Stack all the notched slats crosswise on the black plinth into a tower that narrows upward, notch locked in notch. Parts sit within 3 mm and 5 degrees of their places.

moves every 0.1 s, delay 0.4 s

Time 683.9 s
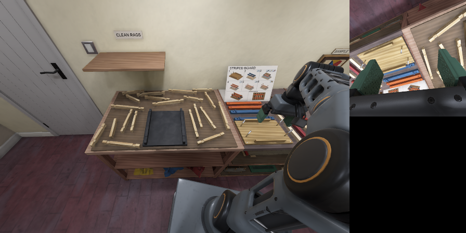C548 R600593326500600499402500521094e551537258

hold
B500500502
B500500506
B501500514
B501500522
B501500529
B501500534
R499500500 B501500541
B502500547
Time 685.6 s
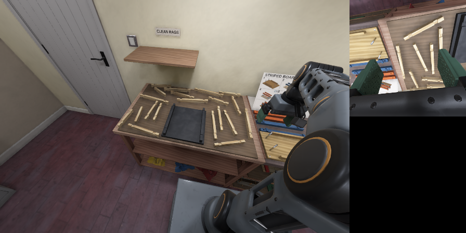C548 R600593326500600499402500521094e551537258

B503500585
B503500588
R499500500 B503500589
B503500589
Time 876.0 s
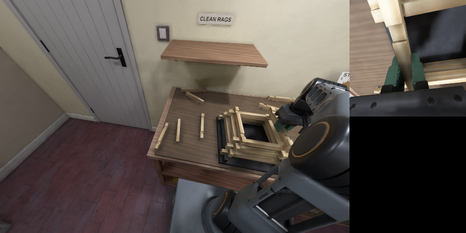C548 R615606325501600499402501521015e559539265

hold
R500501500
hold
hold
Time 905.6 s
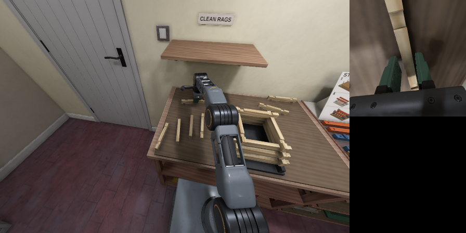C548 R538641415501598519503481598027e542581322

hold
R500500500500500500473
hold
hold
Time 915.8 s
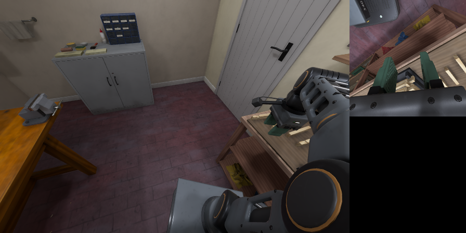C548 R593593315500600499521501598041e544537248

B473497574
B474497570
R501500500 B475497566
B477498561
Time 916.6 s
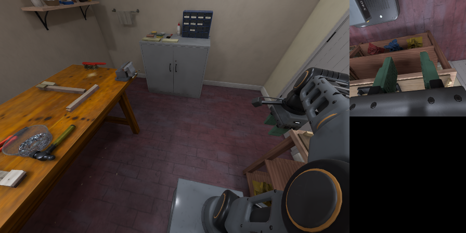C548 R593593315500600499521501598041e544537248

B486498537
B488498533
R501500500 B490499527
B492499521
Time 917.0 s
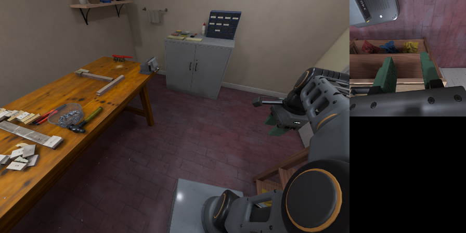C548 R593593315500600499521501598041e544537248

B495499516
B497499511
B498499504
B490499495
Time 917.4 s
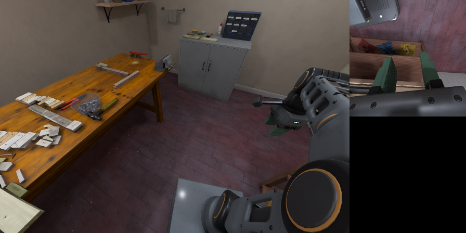C548 R593593315500600499521501598041e544537248

B475499482
B459500464
R501499497 B449502447
B445503443
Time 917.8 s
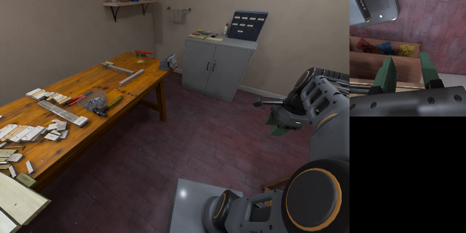C548 R593593315500600499521501598041e544537248

B448503448
B457502457
B471502468
B487501482
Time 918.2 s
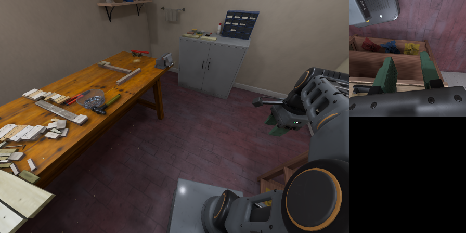C548 R593593315500600499521501598041e544537248

R500501502 B498501489
R499501502 B502501490
B502501483
B502501475
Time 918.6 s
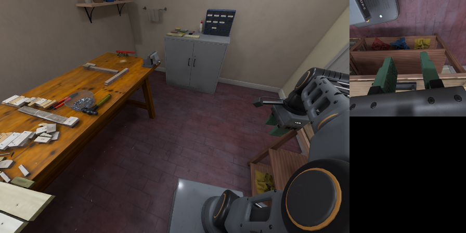C548 R594593315500600499521501598041e544537249

B502501466
R501500500 B503501458
B504501451
B504501444
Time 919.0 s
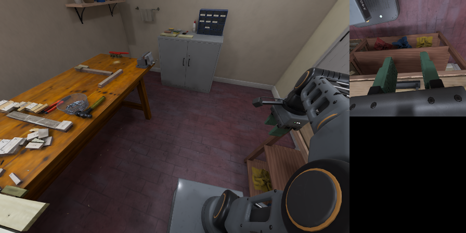C548 R593593315500600499521501598041e544537248

B505501438
R500499499 B505501432
B505501428
R501500499 B505501423
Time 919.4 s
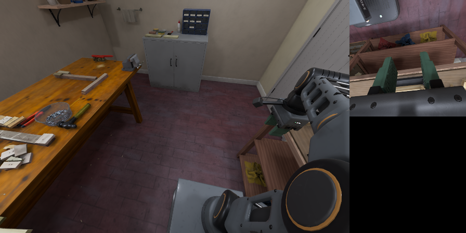C548 R594593315500600499521501598041e544537248

B506501420
B507501415
B507501413
B507501411
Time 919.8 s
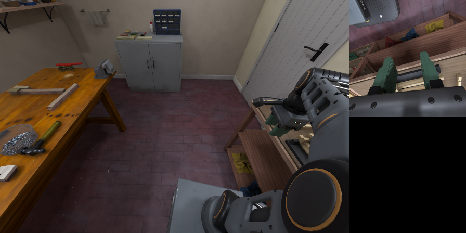C548 R594593315500600499521501598041e544537248

B507501411
B507501410
B507501411
B507501412
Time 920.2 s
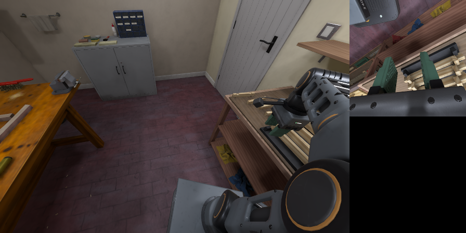C548 R594593315500600499521501598041e544537248

B507501414
B506501416
B506501421
B506501425
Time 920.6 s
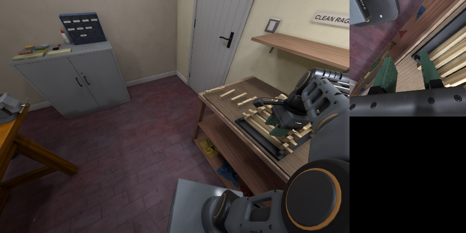C548 R594593315500600499521501598041e544537248

B506501431
B506501435
B505501442
R499500501 B505501449
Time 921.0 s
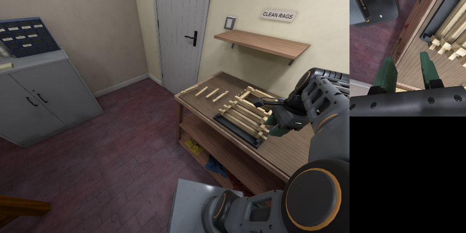C548 R594593315500600499521501598041e544537248

B504501456
B504501464
B503501472
B502501480
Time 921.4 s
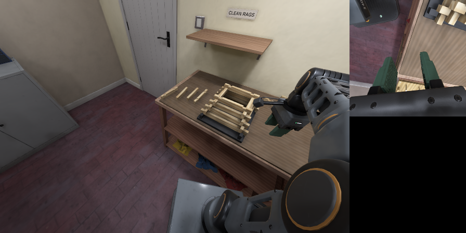C548 R594593315500600499521501598041e544537248

B501501489
B503501494
B511501488
B525501470
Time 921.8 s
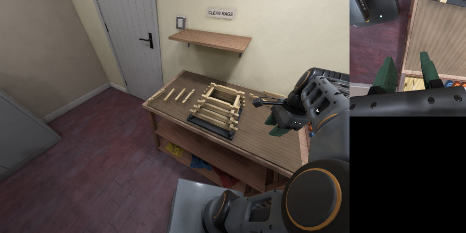C548 R594593315500600499521501598041e544537248

B539499446
B550497427
B555496420
R501500500 B553496425
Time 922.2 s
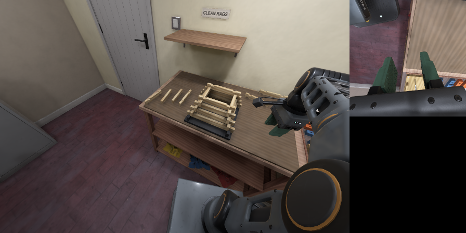C548 R594593315500600499521501598041e544537248

B546496433
B536497448
B521498469
R499499499
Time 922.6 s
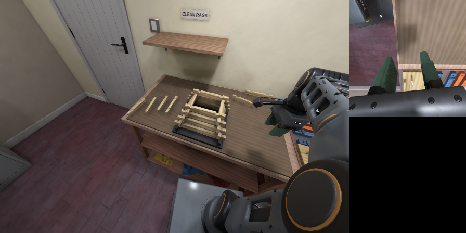C548 R594593315500600499521501598041e544537248

R498499499
hold
R500501501
hold
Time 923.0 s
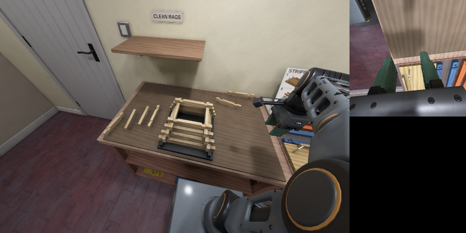C548 R594593315500600499521501598041e544537247

hold
hold
hold
B500500499
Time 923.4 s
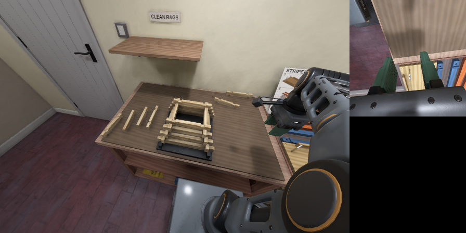C548 R593593315500600499521501598041e544537248

B501500494
B503500488
B503500488
hold
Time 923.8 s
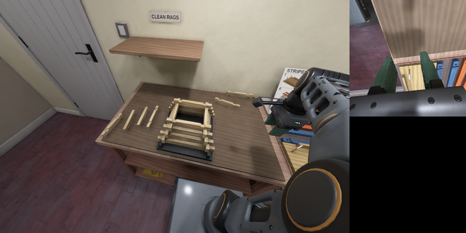C548 R593593315500600499521501598041e544537248

hold
hold
hold
hold
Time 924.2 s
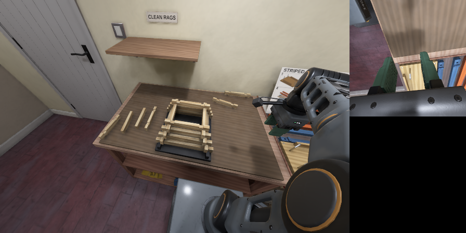C548 R593593315500600499521501598041e544537248

R504500511500500500460
R509501524501500500500
R513506537504500499500
R515511544508500498500
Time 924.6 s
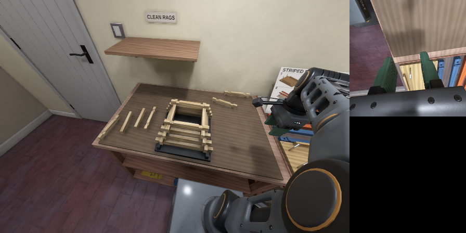C548 R593593315500600499521501598041e544537248

R517514550512500498500
R519515553514500497500
R518515553516500497500
R517514553517500496500
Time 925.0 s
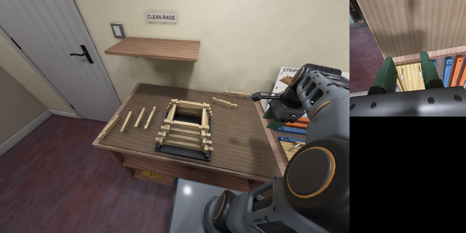C548 R597594326501600502521497598041e549537254

R517514554517500496500
R517515554516500496500
R515515553516500497500
R514515553516500497500
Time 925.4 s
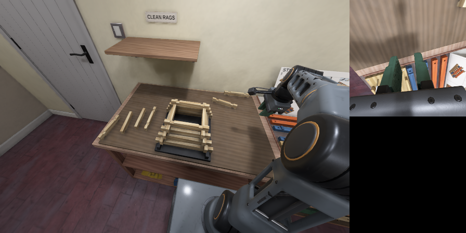C548 R605600348505597522521478595020e556539266

R513515554517500496500
R512516555517500496500
R510515554516500496500
R510515554516500497500
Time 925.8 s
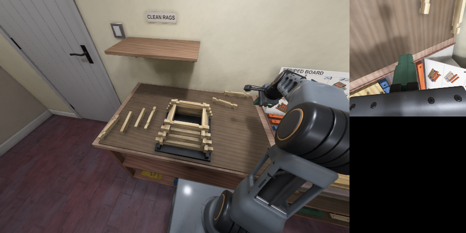C548 R611606370509590543519456588000e563543277

R509515554516500497500
R509516554517500496500
R509516554517500496500
R509516553516500496500
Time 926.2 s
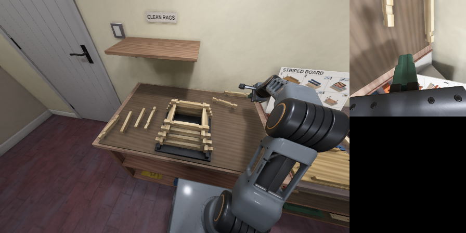C548 R616613392513578561517437576000e569551290

R509516554516500497500
R508515553516500497500
R509514549515500497500
R507514542514500497500
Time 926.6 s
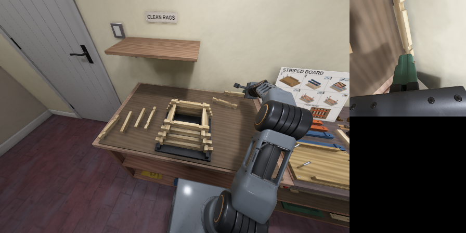C548 R620620415516561577513421560000e574563303

R505516530511500497500
R503518518507501498500
R501511509504501499500
hold
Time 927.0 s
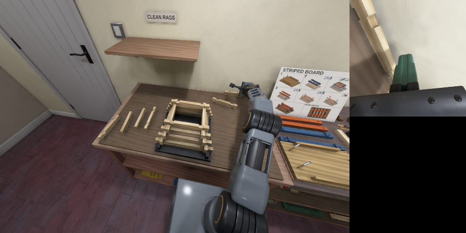C548 R623626436518544588510410543000e578584316

hold
hold
R501500500
hold
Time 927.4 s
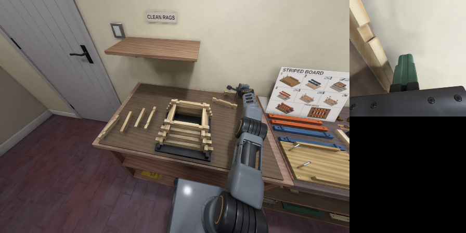C548 R624632443520535591508406534000e579602321

R500503500
R500508500500499500500
R500512500
R500512500
R500510500
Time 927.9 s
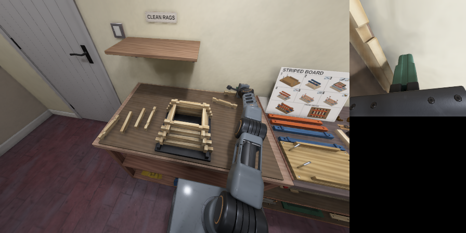C548 R624632443520535592508406534000e579602321

R500508500
R500505498499500500500
R499503495496500501500
R498503492494500501500
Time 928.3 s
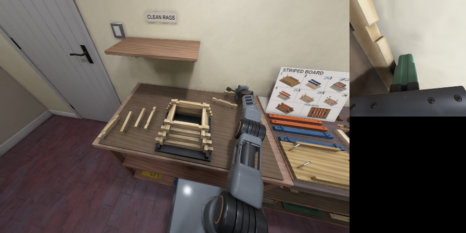C548 R624636443519535592508406534000e580605321

R497503489492500501500
R497503486490500502500
R496503483489500503500
R497503482488500503500
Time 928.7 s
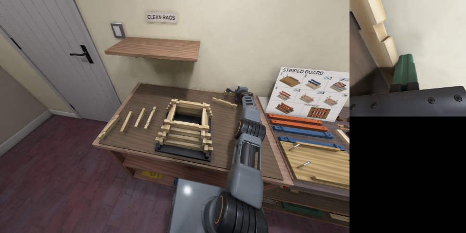C548 R624638442519537591508407536000e580604321

R496503481487500502500
R496503481487500502500
R496503481487500503500
R496503482487500503500
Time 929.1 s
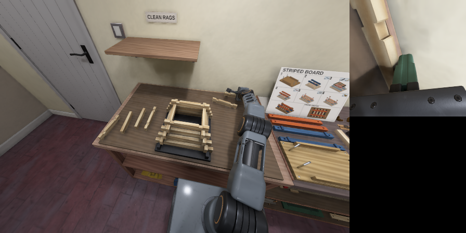C548 R623638436518549586511413547000e579594319

R496503482488500502500
R496503482488500502500
R496503482488500502500
R496503483488500503500
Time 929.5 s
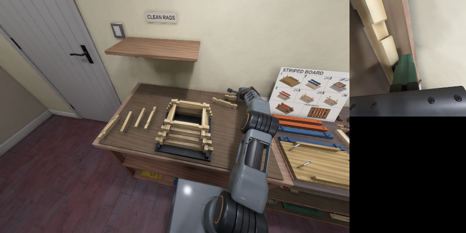C548 R621639428515564575514423563000e578586317

R496503486490499502500
R498500491493499501500
R499495496497500501500
R499486500
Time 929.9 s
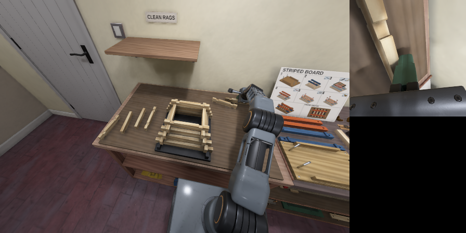C548 R620639420513577563517436575000e577582315

R499476501
R499477500
R500488500
hold
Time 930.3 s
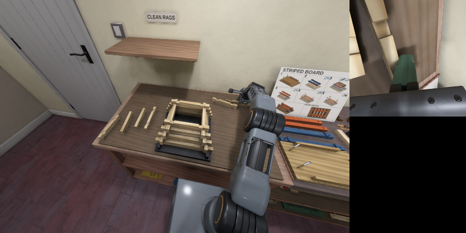C548 R619639416511583554518444581000e577580314

hold
hold
R499501495493501501528
R498503489486503503500
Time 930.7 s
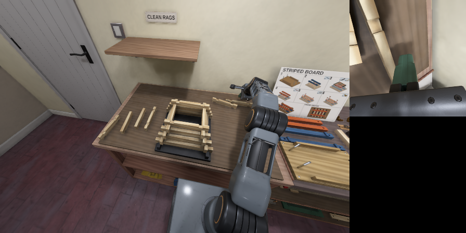C548 R619631416511583555518444581000e577578313

R497505486484504504500
R497507485486503503500
R498505490492501502500
hold
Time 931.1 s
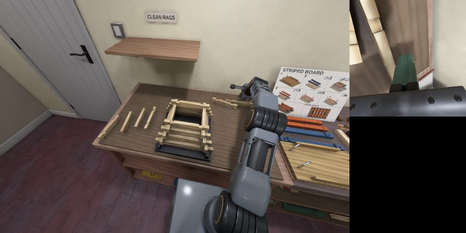C548 R619632415511585552519447583000e577579314

R501500499499500500500
hold
hold
R500500500
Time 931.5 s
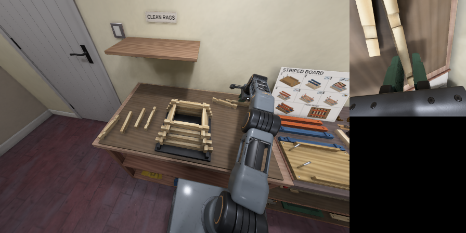C548 R617634410509593535524464590023e577584316

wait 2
R500500500500500500503
hold
R500501500
R499508500
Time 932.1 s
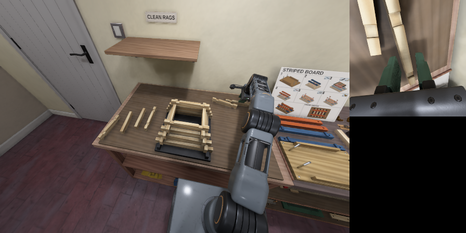C548 R618634410509594534524465590028e577585316

R498516501
R498519502
R500517504
R501514504
R501511504
R500506502
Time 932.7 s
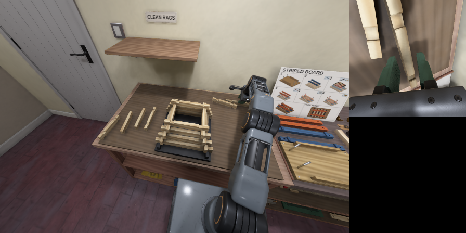C548 R617637410509594534524465590031e577585317

R500502501
hold
hold
hold
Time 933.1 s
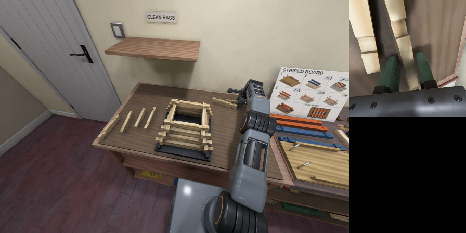C548 R617643411509594534524465591031e578589318

hold
hold
R501500500
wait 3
R500500500501500500469
hold
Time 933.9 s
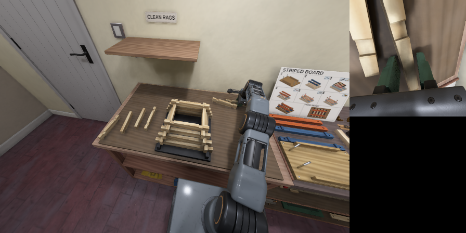C548 R617644412509594534524465590031e578590318

hold
hold
hold
hold
R500498499
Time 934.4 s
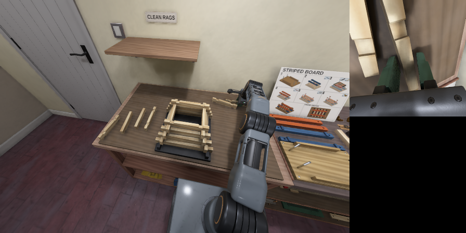C548 R618644412509593535524464590027e578589318

R499486499499499500500
R496472497499497501500
R488462490498491501500
R479459481497485501500
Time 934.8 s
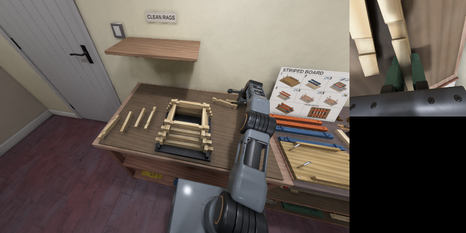C548 R618644412509593535524464590015e578589318

R470462474496481500500
R464468469495481500500
R461472467495481500500
R460472466495480500500
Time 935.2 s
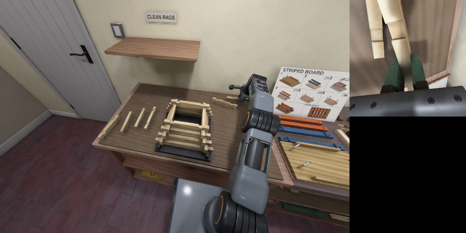C548 R614632409505594533516466593015e577584316

R461472467495480500500
R461472467495480499500
R461472467495480499500
R461473468495481499500
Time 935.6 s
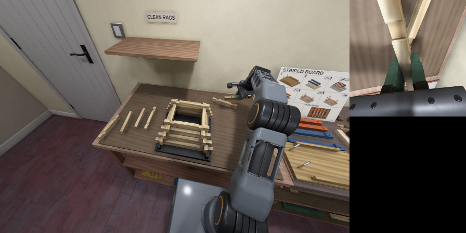C548 R600619396497596528490472595015e570564306

R460473469496481498500
R458472468496480498500
R458472469496480498500
R459473471496480497500
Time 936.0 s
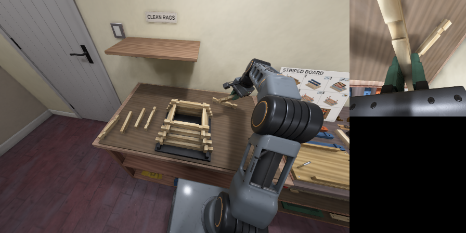C548 R584607382492598520463478590015e562551294

R458474471496480497500
R458474471496481497500
R458474471497481497500
R457474471497480497500
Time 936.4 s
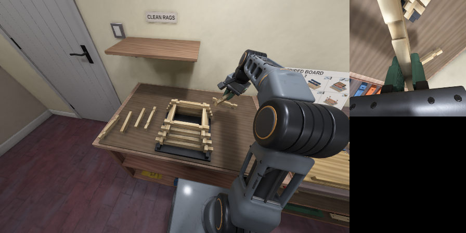C548 R567596369491599513439484577015e554544282

R457481471497480496500
R458491473497481496500
R467513479498482496500
R478532486498483497500
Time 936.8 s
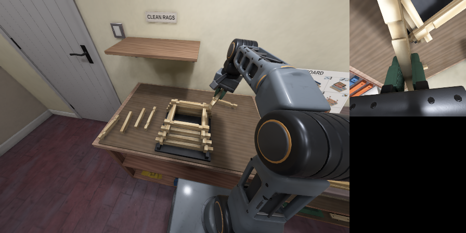C548 R550585357493600506419491558015e548539272

R489539493498485498500
R495532498499489498500
R499518500
R500506500501498499500
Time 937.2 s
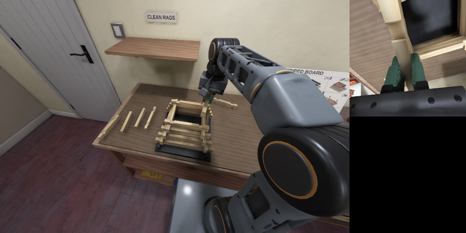C548 R535586347498600501406498534015e545538263

hold
R500499500500500500500
hold
hold
